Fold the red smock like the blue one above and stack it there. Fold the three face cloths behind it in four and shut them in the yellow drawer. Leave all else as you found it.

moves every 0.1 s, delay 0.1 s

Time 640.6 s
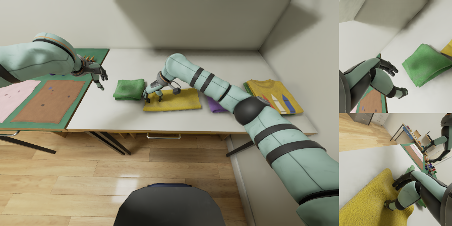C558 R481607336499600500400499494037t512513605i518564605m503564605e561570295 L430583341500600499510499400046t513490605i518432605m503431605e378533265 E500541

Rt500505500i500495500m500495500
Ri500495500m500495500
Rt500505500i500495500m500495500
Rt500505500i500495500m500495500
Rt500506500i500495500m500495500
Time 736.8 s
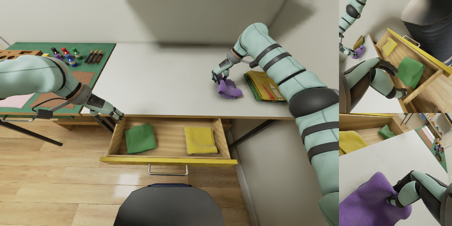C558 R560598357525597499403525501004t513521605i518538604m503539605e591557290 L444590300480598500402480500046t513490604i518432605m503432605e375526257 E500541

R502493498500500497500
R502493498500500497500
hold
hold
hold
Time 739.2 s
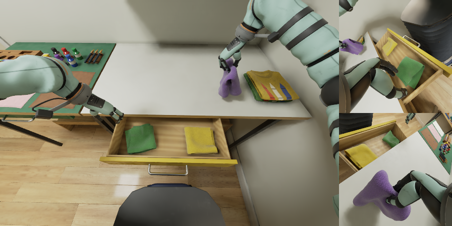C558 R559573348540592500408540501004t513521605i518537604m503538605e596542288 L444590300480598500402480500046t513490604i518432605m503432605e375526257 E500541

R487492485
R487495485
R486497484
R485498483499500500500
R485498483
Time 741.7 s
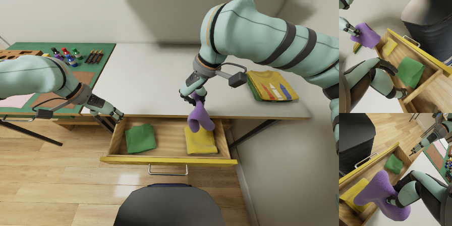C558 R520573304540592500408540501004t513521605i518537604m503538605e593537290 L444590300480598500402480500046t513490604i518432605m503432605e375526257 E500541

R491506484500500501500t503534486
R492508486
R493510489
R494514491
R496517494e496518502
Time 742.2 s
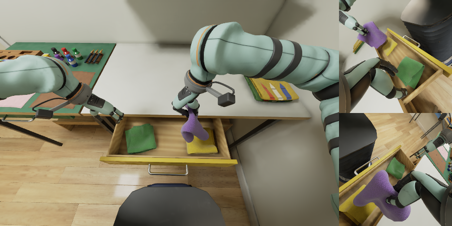C558 R514579297539592500408539501004t513521605i518538604m503538605e590540292 L444590300480598500402480500046t513490604i518432605m503432605e375526258 E500541

R498518496
R498519497
R499520498
R500520498
R500519498
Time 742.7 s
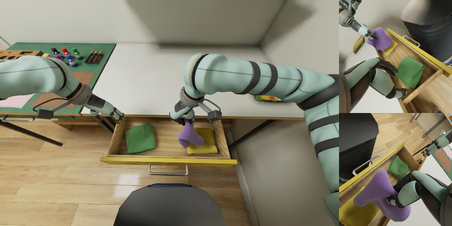C558 R513590296539592499408539501004t513521605i518538604m503538605e589549292 L444591300480598500402480500046t513490604i518432605m503432605e375526258 E500541

R500517499
R501515499
R501512499
R500506499
hold
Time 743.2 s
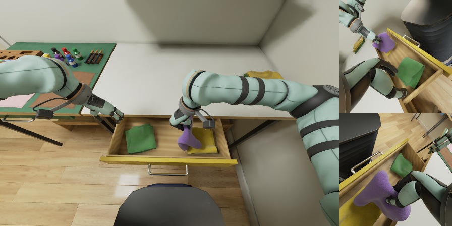C558 R513599296539592499408539500004t513521605i518538604m503538605e589556291 L444591300480598500402480500046t513490604i518432605m503432605e375526258 E500541

hold
hold
hold
hold
R502498500
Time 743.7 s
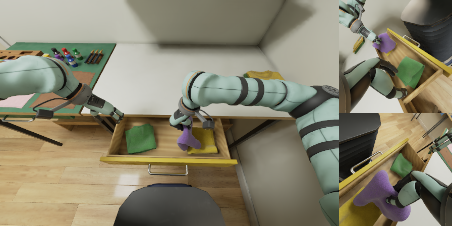C558 R513599296539592499408539501004t513521605i518538604m503538605e589556291 L444591300480598500402480500046t513490604i518432605m503432605e375526258 E500541

hold
hold
hold
hold
hold
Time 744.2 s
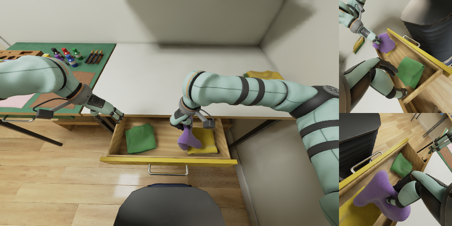C558 R513599296539592499408539500004t513521605i518538604m503538605e590556291 L444591300480598500402480500046t513490604i518432605m503432605e375526258 E500541

hold
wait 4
R500499499
R501502499
R502505499500500499500
R501506500501500498500
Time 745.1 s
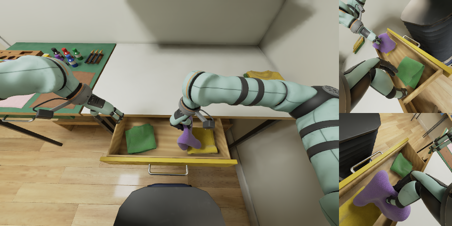C558 R513600296539592499408539501004t513521605i518538604m503538605e590556291 L444591300480598500402480500046t513490604i518432605m503432605e375526258 E500541

R499507500501500498500
R496508499500500498500
R494508499500500498500
R492507500
R491506499500500499500
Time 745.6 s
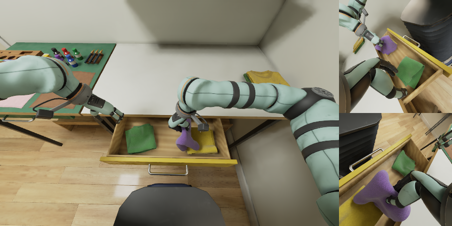C558 R512605296542591500409542501004t513521605i518537604m503538605e587559292 L444591300480598500402480500046t513490604i518432605m503432605e375526258 E500541

R490505499500500498500e487508503
R490505499e486508503
R490505499501500499500
R489505500501500499500
R489505500500500499500
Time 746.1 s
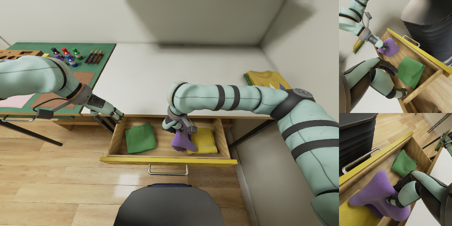C558 R506609296545589500411545501004t513521605i518537604m503538605e580561294 L444591300480598500402480500046t513490604i518432605m503432605e375526258 E500541

R490505499
R490505499
R491506499
R491506499
R491506500
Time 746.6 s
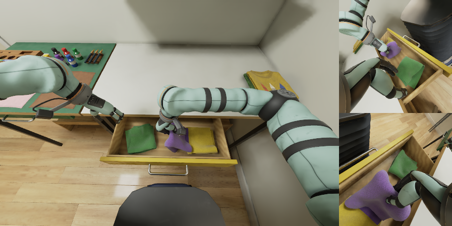C558 R500613297546589500411546501004t513521605i518537604m503538605e573564295 L444591300480598500402480500046t513490604i518432605m503432605e375526258 E500541

R491507500
R492507499
R492507499
R492508499
R493508499
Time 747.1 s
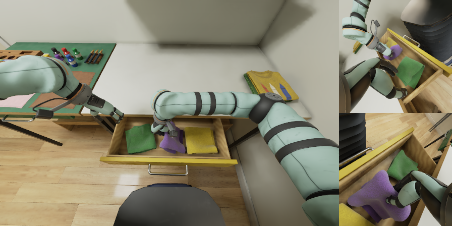C558 R495617297546589500411546501004t513521605i518537604m503538605e568567295 L444591300480598500402480500046t513490604i518432605m503432605e375526258 E500541

R494508500501500501500
R495509500501500502500
R495510499
R495510499500500502500
R496509499
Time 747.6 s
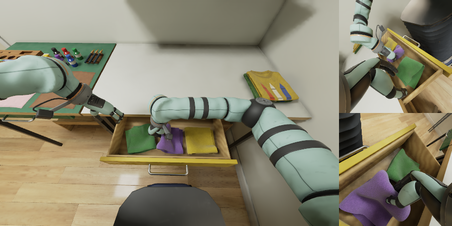C558 R491623297545589500411545501004t513521605i518537604m503538605e565572294 L444591300480598500402480500046t513490604i518432605m503432605e375526258 E500541

R497509499500500503500
R497509499500500504500
R499508499500500503500
R500506499500500502500e501512495
R500503500e501508496
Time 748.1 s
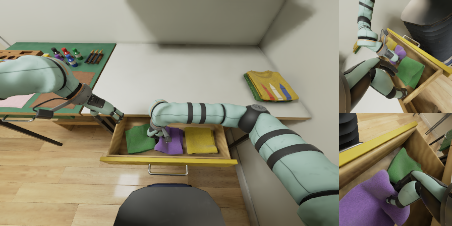C558 R488629297540592500408540501004t513521605i518538604m503538605e565577291 L444591300480598500402480500046t513490604i518432605m503432605e375526258 E500541

R500500500501500501500
hold
R501499499500500500500
R502499499
hold
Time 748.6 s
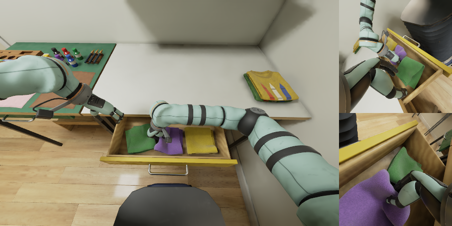C558 R488630297539592500408539501004t513521605i518538604m503538605e565579291 L444591300480598500402480500046t513490604i518432605m503432605e375526258 E500541

R503499499
R505500499500500499500
R505500499
R505499500
R505499500499500499500
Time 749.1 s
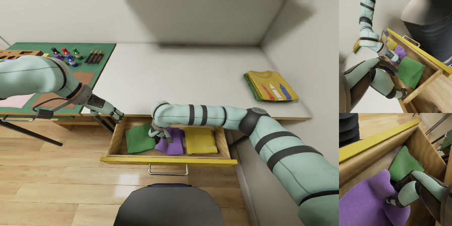C558 R490631298540592500408540501004t513521605i518538604m503538605e566579290 L444591300480598500402480500046t513490604i518432605m503432605e375526258 E500541

R504500499
R504500499
hold
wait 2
R501498499t503531489i497486492m501493496
Rt501517495i499501499m500506499
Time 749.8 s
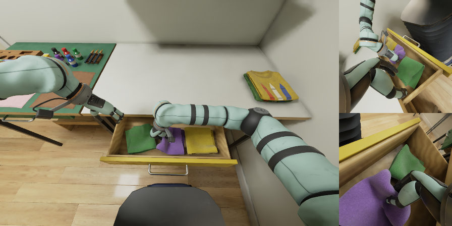C558 R491631298541591499409541500004t513521605i518538604m503538605e567579290 L444591300480598500402480500046t513490604i518432605m503432605e375526258 E500541

R501497499t500500499i500519502m500522502
Rt500493500i500522502m499522500
R500497499t500490500i500523499m500520499
R499496499i500514499
R499495499t500497500i500505499m500504500
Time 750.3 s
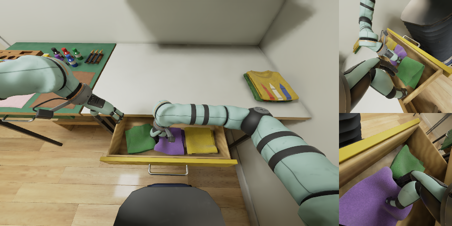C558 R491630297541591499409541500029t513518604i518559606m503560606e567578291 L444591300480598500402480500046t513490604i518432605m503432605e375526258 E500541

R500495499
R500495499
R499494499m500499500
R499492499
R499491499
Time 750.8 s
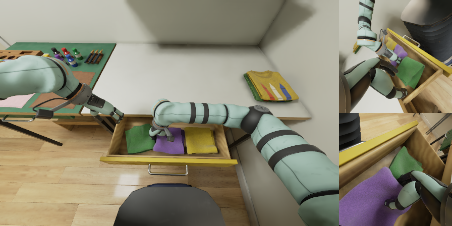C558 R491628297541591499409541500037t513515604i518564605m503564606e566577291 L444591300480598500402480500046t513490604i518432605m503432605e375526258 E500541

R499490500
R499489500
R499490499
R498490499
R498489499
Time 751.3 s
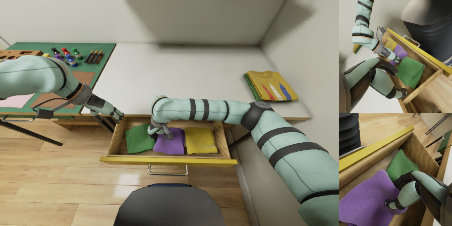C558 R490624297541591499409541500037t513515604i518564605m503564605e566574293 L444591300480598500402480500046t513490604i518432605m503432605e375526258 E500541

R499490499
R500494499
R500497499
hold
hold
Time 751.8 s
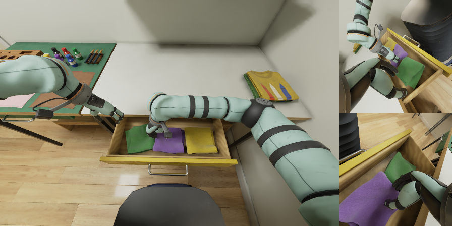C558 R489620297541591499409541500037t513515604i518564605m503564605e565571294 L444591300480598500402480500046t513490604i518432605m503432605e375526258 E500541

hold
hold
R502497499t500499500i500501500m500501500
R504488500t500496500i500504500m500504500
R507479501501500502500
R510473501501500503500
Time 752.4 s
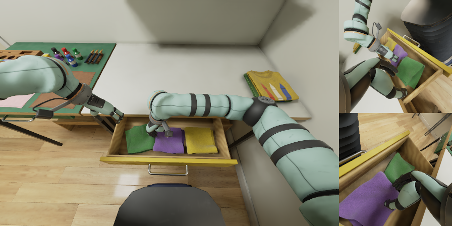C558 R490617298540592500408540501040t513513604i518566605m503566605e565570294 L444591300480598500402480500046t513490604i518432605m503432605e375526258 E500541

R513470502500500503500
R518471504500500503500
R523474505500500503500e525491497
R528478506500500504500
R532482508500500503500
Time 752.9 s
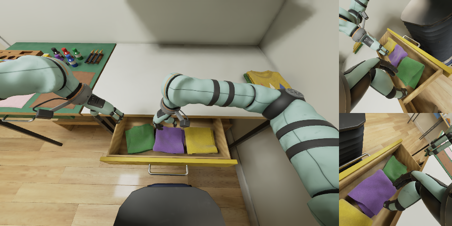C558 R501602301533594501406533501044t513511604i518568605m503568605e580562294 L444591300480598500402480500046t513490604i518432605m503432605e375526258 E500541

R534486509499500503500
R536487509499500503500
R537487509500500503500
R537487510500500503500
R536488509500500503500
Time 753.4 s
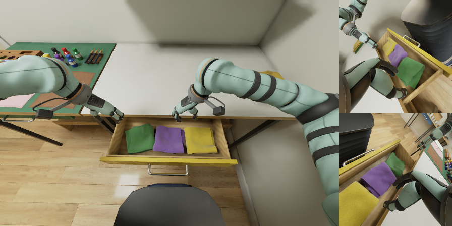C558 R520595306526596500404526501044t513511604i518568605m503568605e599558285 L444591300480598500402480500046t513490604i518432605m503432605e375526258 E500541

R536488509500500503500e526498482
R534488509500500503500
R532489509500500502500
R528490507500500502500
R523492505
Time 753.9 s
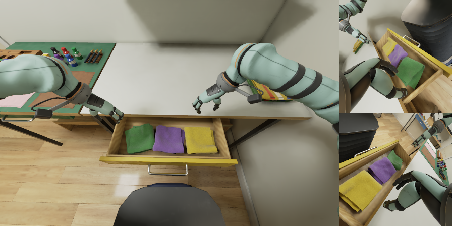C558 R536589310521598501402521501044t513511604i518568605m503568605e610556277 L444590300480598500402480500046t513490604i518432605m503432605e374526257 E500541

R513495503
hold
hold
hold
hold
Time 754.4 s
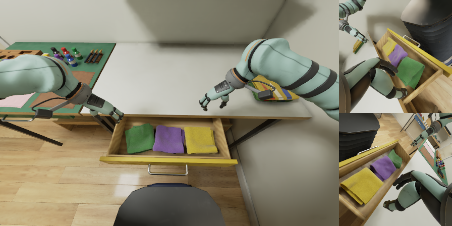C558 R541588312520598501402520501044t513511604i518568605m503568605e614554273 L444590300480598500402480500046t513490604i518432605m503432605e375526257 E500541

hold
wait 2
B497500500
R500499498 B487500500
B473500500
R500495494 B460500500
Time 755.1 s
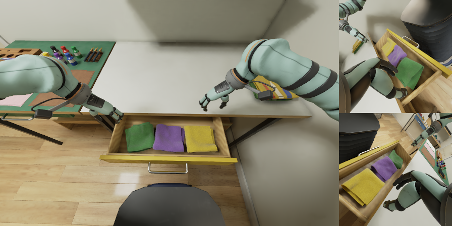C558 R541588311520598500402520501044t513511604i518568605m503568605e614553272 L444590299480598500402480501046t513490604i518432605m503432605e374526256 E500541

B450499499
B444499499
B442499500
B443500500
B448500500
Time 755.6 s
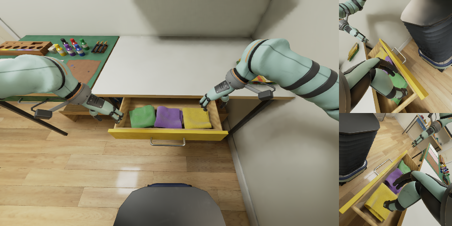C558 R541588312520598501402520501044t513511604i518568605m503568605e613554277 L444590300480598501402480500046t513490604i518432605m503432605e374526261 E500541

B456499499
B467499499
B481500500
hold
hold
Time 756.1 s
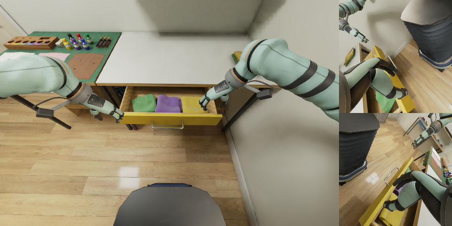C557 R541588313520598501402520501044t513511604i518568605m503568605e613555276 L444590301480598501402480500046t513490604i518432605m503432605e375527260 E500541

hold
hold
hold
hold
hold
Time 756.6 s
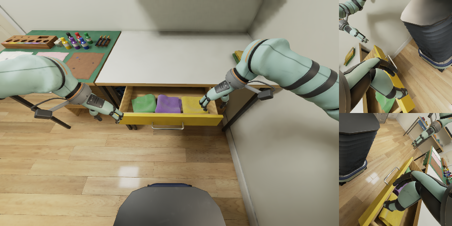C558 R541587312520598501402520501044t513511604i518568605m503568605e613554274 L444590300480598501402480500046t513490604i518432605m503432605e374526258 E500541

hold
L502499501501497499500t500498500
L505499501502494498500t500491500i500505500m500502500
L507500501502491497500t500497500i500502500
L508501502502488497500t500493500i500505500m500503500
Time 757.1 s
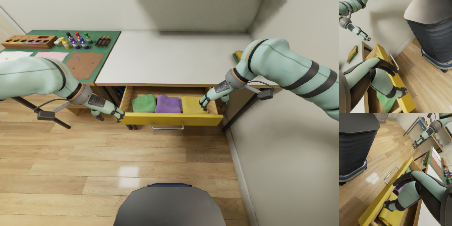C558 R541588312520598501402520501044t513511604i518568605m503568605e613554273 L445590301482598501402482494040t513486604i518434605m503432605e374526257 E500541

L508501503503487496500t500502500i500500501
L508501503503487496500
L508502502503486496500i500499500
L509502502503486496500
L509501503503487496500
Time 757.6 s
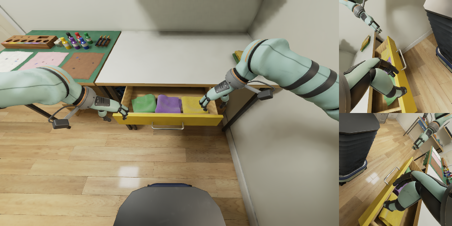C558 R541588312520598501402520501044t513511604i518568605m503568605e613554273 L450592303489599502406490468039t513487604i518435606m503435605e374527256 E500541

L508501503503487496500
L508502503503487497500
L509502503503487497500
L509501503503487496500
L508501503503487496500
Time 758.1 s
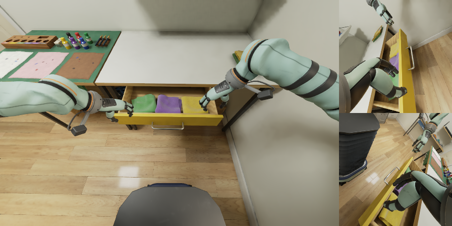C558 R541588312520598501402520501044t513511604i518568605m503568605e613554273 L455594305495600505418499443039t513487604i518435605m503435605e375529259 E500541

L509502502503487496500
L509502502503486496500
L509501503503486496500
L509501503503487496500
L509501503503487496500
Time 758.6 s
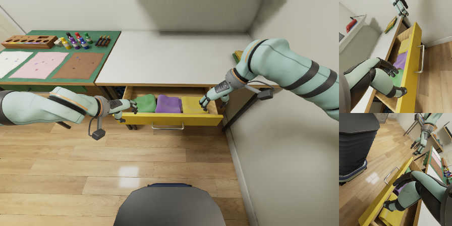C558 R541588312520598501402520501044t513511604i518568605m503568605e613554273 L460595308501600510436508424039t513487604i518435605m503435605e376534264 E500541

L508502502503486496500e509509514
L508502502503486496500
L509501502503487497500
L509502502503487497500
L510503502503487496500
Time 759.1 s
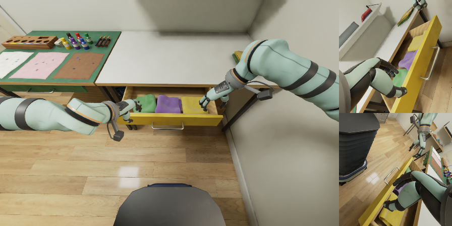C558 R541588312520598501402520501044t513511604i518568605m503568605e613554274 L465597310504599515456515412039t513487604i518435605m503435605e380538270 E500541

L510504501504488496500
L512505499506490497500e514528516
L515506496508494498500e511566504
L510506496508496499500e509594485
L504505497508495499500e512587475
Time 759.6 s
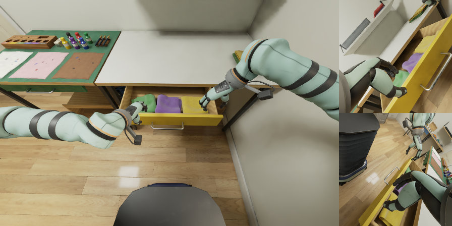C558 R541588312520598501402520501044t513511604i518568605m503568605e613554273 L471600310507596525473526407040t513487604i518435605m503435605e386556276 E500541

L505508496510494499500e518568477
L510510494512493499500e521550483
L514511493513493498500
L515512494513493498500
L514512494513493498500
